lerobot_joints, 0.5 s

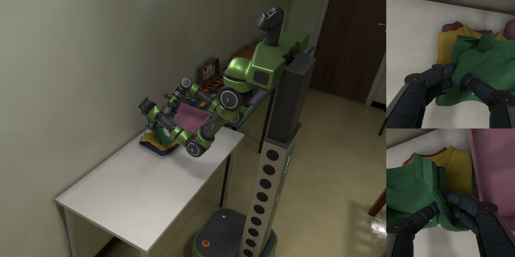R joints -7 15 100 45 -89 114, 588 -59 163, 17 15 -97, -15 -97 -17, 2, tips 0 -18 144, 12 1 145, -12 2 146. L joints -3 19 95 48 -97 103, 604 91 164, 17 -15 -97, -1 -99 15, 3, tips 0 20 144, 12 1 145, -12 0 145. Torso joints 649. Base. Camera -384 1524 1328, 38 -74 -55, -87 -49 8
{"right_j1.pos": -7.4, "right_j2.pos": 15.0, "right_j3.pos": 100.0, "right_j4.pos": 44.7, "right_j5.pos": -88.6, "right_j6.pos": 113.7, "right_grip.pos": 2, "right_thumb_x.pos": 0.0, "right_thumb_y.pos": -17.7, "right_thumb_z.pos": 144.4, "right_index_x.pos": 11.5, "right_index_y.pos": 1.1, "right_index_z.pos": 145.5, "right_middle_x.pos": -11.5, "right_middle_y.pos": 1.9, "right_middle_z.pos": 145.8, "left_j1.pos": -3.2, "left_j2.pos": 18.8, "left_j3.pos": 95.1, "left_j4.pos": 48.2, "left_j5.pos": -96.5, "left_j6.pos": 102.9, "left_grip.pos": 2, "left_thumb_x.pos": 0.0, "left_thumb_y.pos": 20.0, "left_thumb_z.pos": 143.6, "left_index_x.pos": 11.5, "left_index_y.pos": 0.6, "left_index_z.pos": 145.0, "left_middle_x.pos": -11.5, "left_middle_y.pos": -0.2, "left_middle_z.pos": 144.7, "t1.pos": 649.5, "forward.pos": 0.0, "left.pos": 0.0, "turn_left.pos": 0.0}

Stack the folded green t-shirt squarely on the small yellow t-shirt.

{"right_j1.pos": -7.0, "right_j2.pos": 17.8, "right_j3.pos": 93.2, "right_j4.pos": 44.8, "right_j5.pos": -88.1, "right_j6.pos": 112.5, "right_grip.pos": 0, "right_thumb_x.pos": 0.0, "right_thumb_y.pos": 4.4, "right_thumb_z.pos": 134.3, "right_index_x.pos": 11.5, "right_index_y.pos": -14.6, "right_index_z.pos": 137.2, "right_middle_x.pos": -11.5, "right_middle_y.pos": -14.0, "right_middle_z.pos": 137.5, "left_j1.pos": -3.3, "left_j2.pos": 21.7, "left_j3.pos": 87.7, "left_j4.pos": 48.2, "left_j5.pos": -95.5, "left_j6.pos": 101.9, "left_grip.pos": 0, "left_thumb_x.pos": 0.0, "left_thumb_y.pos": 0.5, "left_thumb_z.pos": 135.9, "left_index_x.pos": 11.5, "left_index_y.pos": 14.3, "left_index_z.pos": 137.7, "left_middle_x.pos": -11.5, "left_middle_y.pos": 13.2, "left_middle_z.pos": 137.5, "t1.pos": 649.5, "forward.pos": 0.0, "left.pos": 0.1, "turn_left.pos": 0.0}
